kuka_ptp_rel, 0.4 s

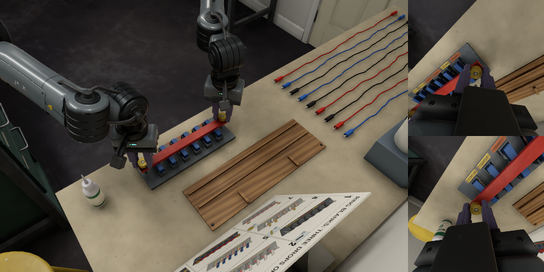R joints 4 17 -32 90 -74 -73 -45, 316 -121 69, 0 0 -100, 49 87 0, 25. L joints -19 7 -27 103 24 -83 142, 278 132 69, 0 0 -100, 66 75 0, 25. Torso joints 757. Base. Camera 747 -177 710, -53 28 -80, 47 88 0

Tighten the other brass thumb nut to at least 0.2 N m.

R: PTP_REL {A1 -6.49, A2 -4.82, A3 8.55, A4 1.89, A5 9.15, A6 -6.07, A7 18.48}
R: GRIP(0.0)
L: PTP_REL {A1 -0.17, A2 1.31, A3 2.26, A4 0.56, A5 -15.22, A6 -0.38, A7 -20.15}
L: GRIP(0.2)
